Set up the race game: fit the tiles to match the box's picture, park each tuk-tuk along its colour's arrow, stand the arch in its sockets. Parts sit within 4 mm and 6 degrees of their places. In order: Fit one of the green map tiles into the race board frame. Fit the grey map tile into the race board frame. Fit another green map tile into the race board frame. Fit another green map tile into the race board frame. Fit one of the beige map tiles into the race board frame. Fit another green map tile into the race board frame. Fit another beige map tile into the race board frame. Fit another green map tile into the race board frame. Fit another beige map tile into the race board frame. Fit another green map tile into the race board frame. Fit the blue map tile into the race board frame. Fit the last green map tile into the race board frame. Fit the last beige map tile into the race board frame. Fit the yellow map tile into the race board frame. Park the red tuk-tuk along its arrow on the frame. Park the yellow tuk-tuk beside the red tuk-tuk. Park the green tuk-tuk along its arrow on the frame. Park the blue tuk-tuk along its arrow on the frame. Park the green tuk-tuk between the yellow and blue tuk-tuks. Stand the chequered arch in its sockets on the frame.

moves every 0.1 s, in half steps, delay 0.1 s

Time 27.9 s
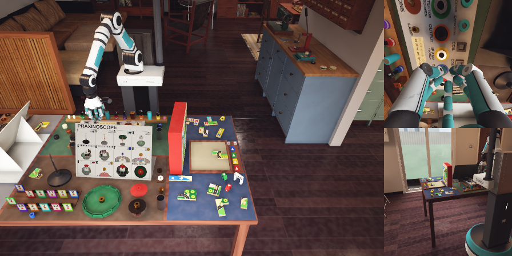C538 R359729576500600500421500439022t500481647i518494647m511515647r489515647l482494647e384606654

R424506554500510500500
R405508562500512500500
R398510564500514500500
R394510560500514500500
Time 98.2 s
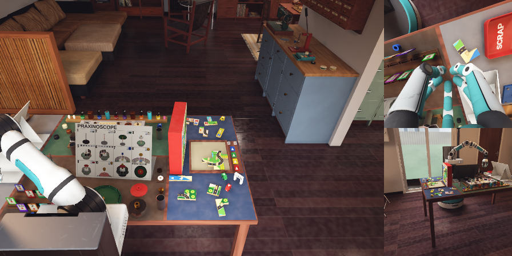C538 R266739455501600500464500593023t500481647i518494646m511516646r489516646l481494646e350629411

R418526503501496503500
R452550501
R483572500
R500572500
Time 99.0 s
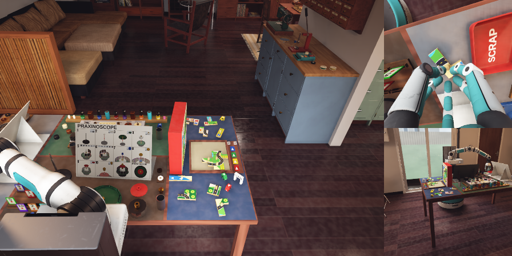C538 R251759456500600500462500592023t500481647i518494646m511516646r489516646l481494646e337656414

hold
hold
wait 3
R503496497
hold
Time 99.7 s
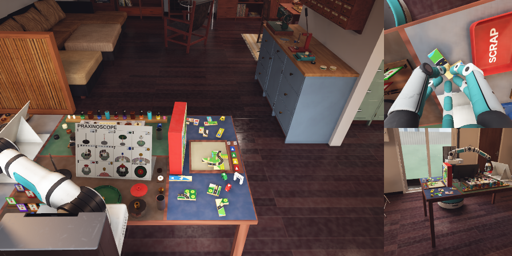C538 R251759456500600500462500592023t500481647i518494646m511516646r489516646l481494646e337657414

hold
hold
R503510497498500499500
R503522497
R503532497
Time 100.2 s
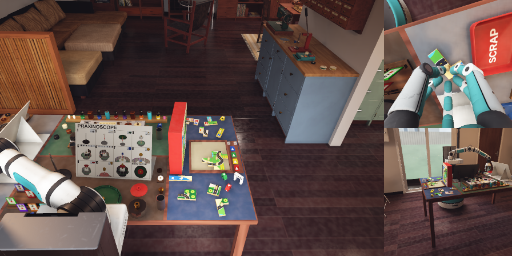C538 R251760455500600500462500592023t500481647i518494646m511516646r489516646l481494646e336657414

R503534497t500502500i499500500m500499500r501499500l501500500
R503528497t500505500i496501500m498496500r503496500l504501500
R503516499t500505500
R503508499t500506500i496501500m497496500r503496500l504501500
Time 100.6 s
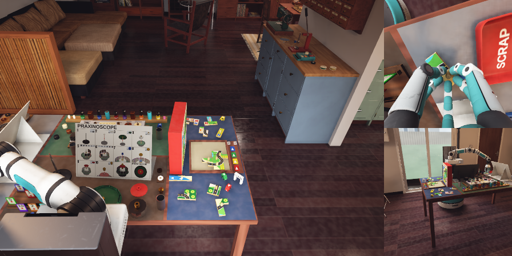C538 R252767455500600499462501592020t500483647i517495646m511515647r490515647l482494646e335662415

Rt500506500i496501500m497496500r503496500l505501500
Rt500506500i496501500m497496500r503496500l505502500
Rt500501500i495501500m499499500r503495500l505502500
Rt500500499i495502500m500500499r500499499l505502500
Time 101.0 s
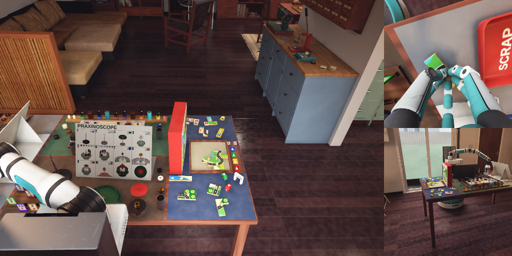C538 R252768455500600499462501592010t500489648i513496647m508511647r492511647l487496647e335663415

Ri499500499l506502499
R501498498t500507497i494502496m496494497r504494496l506502496
R501484498t500512495i487504492m491488493r509487493l512504492
R501460498t500515492i481506488m488483489r512483488l518505487
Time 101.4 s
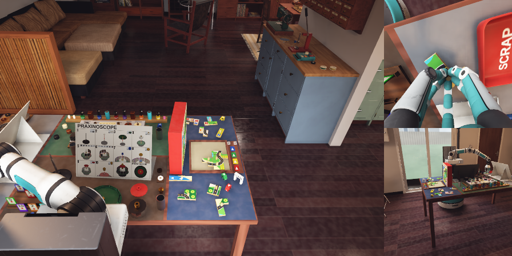C538 R252768455500600500462501592010t500488647i512496647m508511647r493511647l489497648e335663415

R503424499t500515491i481506488m488483488r513482487l519505487
R505398498
R503386497l518505488
R507394498i483507488
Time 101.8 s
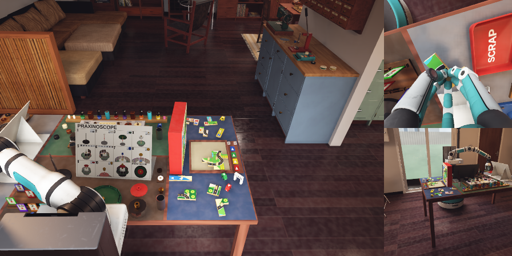C538 R252755455500600500462500592007t500490647i511496647m507510647r493509647l490497647e337654414

R527420502
R555448506500502500500
R586470509500504500500
R608480514
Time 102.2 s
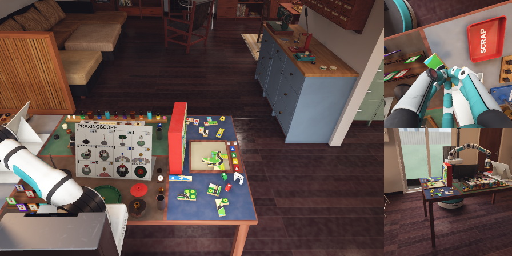C538 R257738456500600500462500593007t500490647i511496647m507510647r493509647l490497647e343640413

R623486515501504498500
R625488516501508498500
R627488514499508497500i483506489m487484487r512482486l517505489
R627488514498508499500
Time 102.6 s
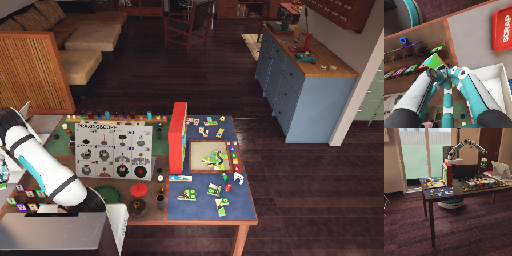C538 R281735459500600500466500594007t500490647i511496647m507510647r493509647l490497647e357621412

R627488514500508500500
R627488516501506498500
R627488516501506498500
R627488516501508498500
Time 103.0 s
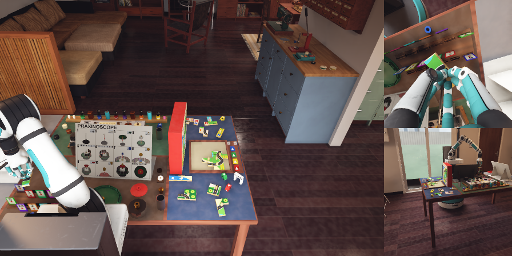C538 R308733462499600500471500596007t500490647i511496647m507510647r493509647l490497647e372609410

R627488516501508498500
R627488516500506500500
R627488514498506499500
R627486514501508498500
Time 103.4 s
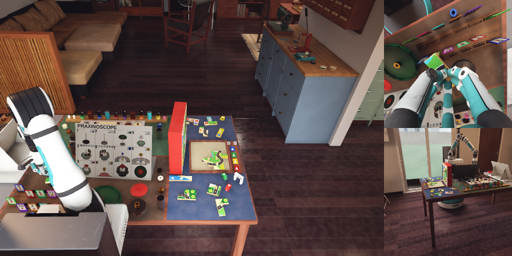C538 R335731466499600500476500597007t500490647i511496647m507510647r493509647l490497647e387602407

R627488516501508498500
R625488516501508498500
R625488516501508498500
R627488516501506498500t499515491i484506490l516504490
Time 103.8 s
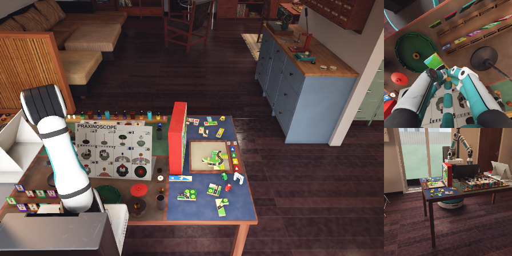C538 R362728469499600500482500598007t500490647i511496647m507510647r493509647l490497647e399597403

R624488517501506498500
R616488516501506498500
R594490512499506497500m488483487
R567492509501506498500r513481486
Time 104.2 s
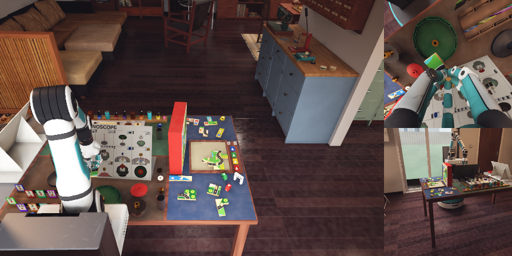C538 R387726472499600500486500599007t500490647i511496647m507510647r493509647l490497647e407595399

R541494505501504498500
R523496502
R510498502
R504500500
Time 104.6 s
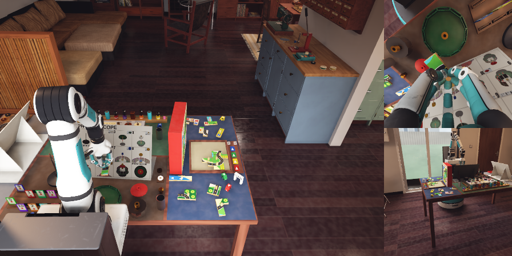C538 R397725473500600500489500599007t500490647i511496647m507510647r493509647l490497647e410595398

hold
hold
Rt499516490m487483486r513481484
hold
hold
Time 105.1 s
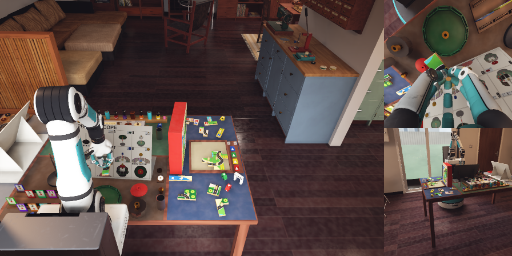C538 R398726473500600500489500599007t500490647i511496647m507510647r493509647l490497647e410595399

hold
hold
Rt499516490i485507490r513481485l515504491 B500499500
B499496501
B497492503
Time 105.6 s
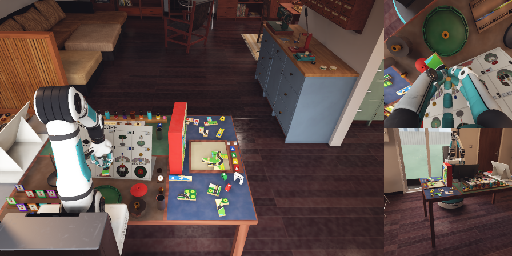C538 R398726473500600500489500599006t500490647i511496647m507510647r493509647l490497647e410595399

R503498499 B495487505
B493482506
B492478508
B491474510
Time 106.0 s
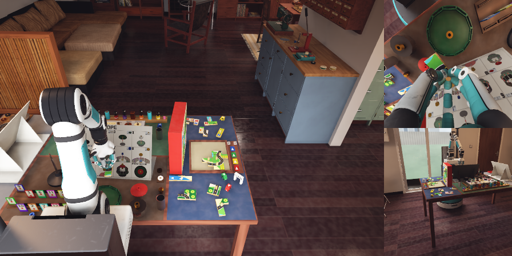C538 R402726471500600500488500599006t500490647i511496647m507510647r493509647l490497647e415595397

B489470511
B488465512
R503498497 B487461514
B485458515
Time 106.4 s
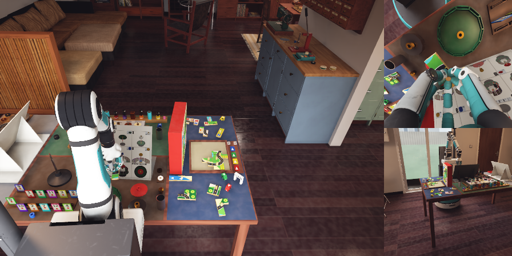C538 R412726466500600500484500599006t500490647i511496647m507510647r493509647l490497647e426595393

B484454516
Rt499517490i485506491 B483451518
Rt499517490 B482448519
Rt499517490 B481445520
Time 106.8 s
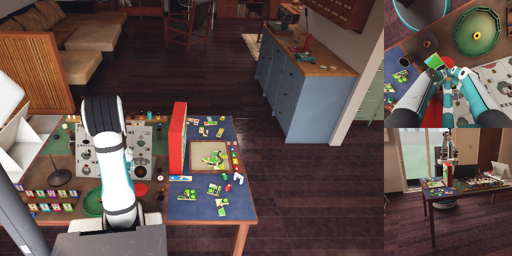C538 R427726459500600500479500598006t500490647i511496647m507510647r493509647l490497647e444595387

Rt499517489r513481484 B480442520
B479440521
B479438522
Rt499517489 B479436523
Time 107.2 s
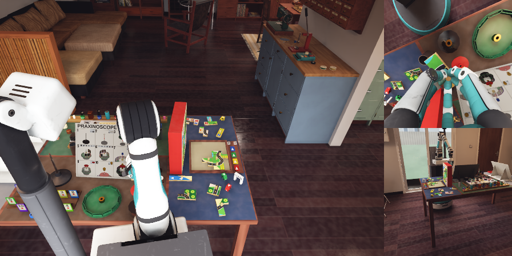C538 R446726452500600500473500596006t500490647i511496647m507510647r493509647l490497647e467595381

Rt499517489 B478435524
Rt499517489 B477434524
Rt499517489l514503491 B477433524
Rt499517489 B477432524
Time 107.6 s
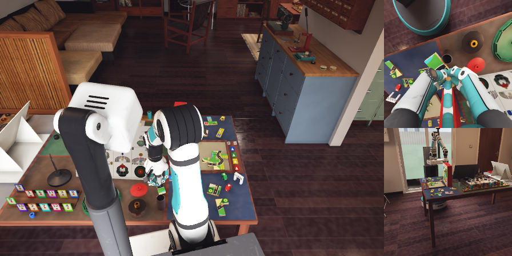C538 R467726445500600500467500594006t500490647i511496647m507510647r493509647l490497647e493595376

Rt499517489 B477432524
Rt499517489 B477432524
Rt499517489 B477433524
Rt499517489l514504492 B477434524
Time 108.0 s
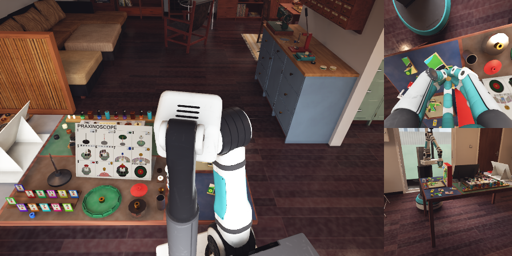C538 R491726439500600500460500592006t500490647i511496647m507510647r493509647l490496647e521595372

Rt499517489 B478435523
Rt498517489 B479437523
Rt498517489 B479438522
Rt498517490i485505491 B479440521
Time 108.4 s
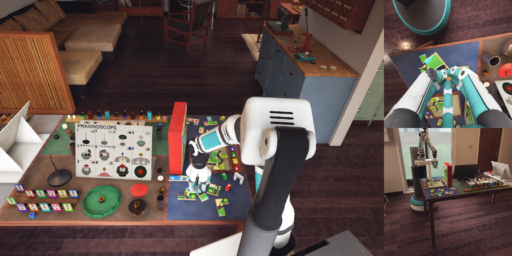C538 R513726436500600500454500589006t500490647i511496647m507510647r493509647l490496647e548595371

Rt498517489 B480443520
Rt498517489r513480484 B481446520
Rt498517489 B482448519
Rt498517489 B483451518
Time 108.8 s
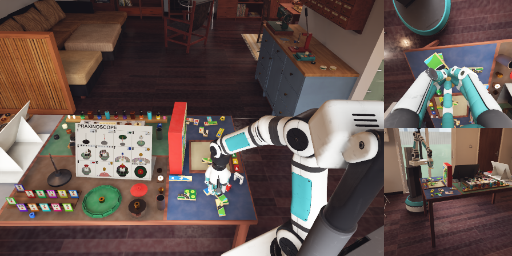C538 R532726434500600500449500586006t500490647i511496647m507509647r493509647l490496647e572595371

Rt498517489 B485455516
Rt498517489i486506491 B486458515
Rt498517489 B487462513
Rt498517489 B488466512
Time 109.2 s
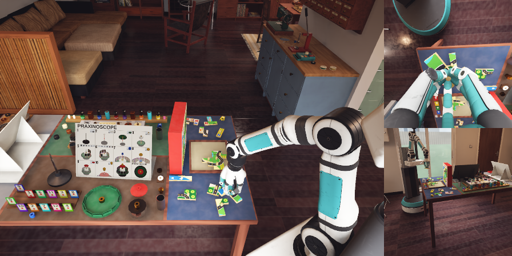C538 R548726433500600500445500583006t500490647i511496647m507509647r493509647l490496647e591595372

Rt498517489 B489470511
Rt498517489 B491474510
Rt498517489 B492479508
Rt498517489 B494484506
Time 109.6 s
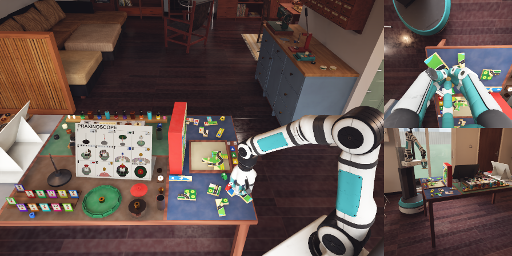C538 R558726433500600500442500581006t500490647i511496647m507509647r493508647l490496647e604595374

Rt498517489 B496488504
Rt498517489 B497492502
Rt498517489i486505491r514480484
Rt498518489 B501497502
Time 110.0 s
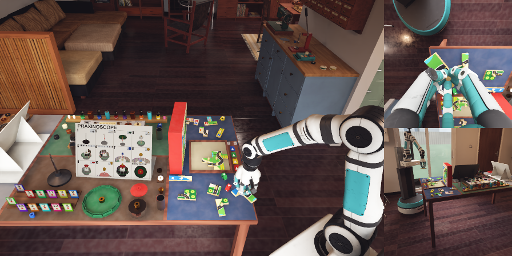C538 R562726433500600500441500581006t500490647i511496647m507509647r493508647l490496647e609595374

Rt498518489 B503494505
Rt498518489 B505488509
Rt498518489 B507482513
Rt498518489 B509477517
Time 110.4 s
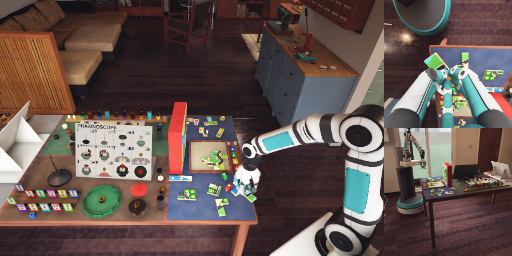C538 R562726434500600500440500580006t500490647i511496647m507509647r493509647l490496647e610595376

Rt498518489r514480483 B511472520
Rt498518489 B512468523
Rt498518489 B514463526
Rt498518489i486505492 B517459529
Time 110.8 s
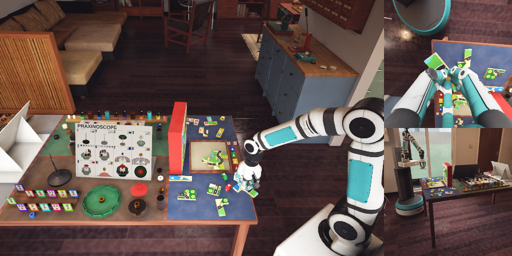C538 R565726441500600500435500576006t500490647i511496647m507509647r493509647l490496647e616595385

Rt498518489 B519455533
Rt498518489 B520452536
Rt498518488m488483486 B521448538
Rt498518488 B523445540
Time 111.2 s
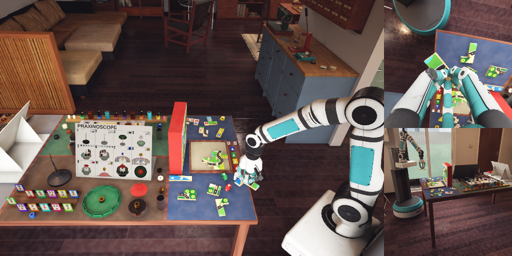C538 R568726451500600500428500569006t500490647i511496647m507509647r493509647l490496647e624595399

Rt498518488 B525442543
Rt498518489 B526439545
Rt498518489 B527436547
Rt498518489 B528434548
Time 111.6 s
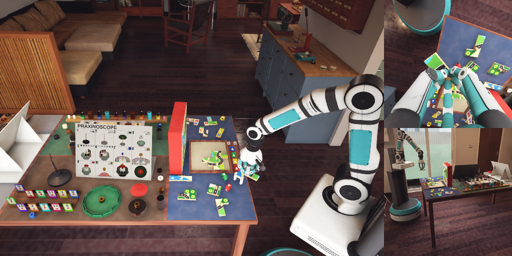C538 R571726464500600500419500559006t500490647i511496647m507509646r493508647l490496647e633595420

Rt498518488 B529433549
Rt498518488 B529432550
Rt498518488 B529431551
Rt498518489 B530430552
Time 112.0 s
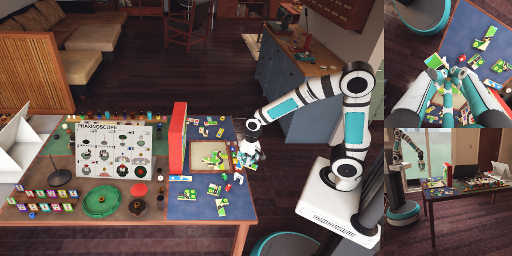C538 R572726479500600500412500547006t500490647i511496647m507509646r493508647l490496647e640595444

Rt498518489 B530430552
Rt498518489 B530430551
Rt498518489 B530431551
Rt498518489 B529432550
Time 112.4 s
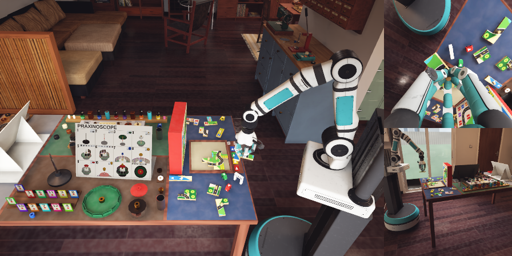C538 R570726495500600500405500533006t500489647i511496647m507509646r493508647l490496647e643595471

Rt498518489 B529433549
Rt498518489 B528434548
Rt498518489 B527436547
Rt498518489 B525439545
